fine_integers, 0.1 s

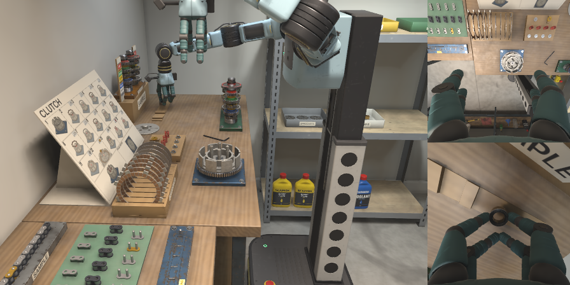R 605 -289 37, 0 -1 -100, 49 -87 1, 25, tips 19 -20 130, 19 21 131, -19 7 126, -19 -5 126. L 404 380 386, 0 0 -100, 0 -100 0, 112, tips 19 66 131, 19 -66 131, -19 -66 131, -19 66 131. Base. Camera 313 1283 561, 5 -91 -42, -100 -5 0
60501,-28888,3747,30323,7972,33,2506,1885,-2039,13030,1857,2087,13087,-1857,660,12629,-1857,-483,12587,40424,38010,38626,-31413,-7,40,11170,1856,6611,13104,1857,-6606,13105,-1857,-6606,13105,-1857,6613,13102,0,0,0

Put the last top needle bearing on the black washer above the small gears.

55701,-26107,6906,30387,7920,10,984,1881,-456,12443,1857,-450,11945,-1857,-189,12180,-1857,365,12136,40383,37989,38646,-31411,-8,19,11170,1856,6611,13104,1857,-6606,13105,-1857,-6606,13105,-1857,6614,13101,-4,15,1
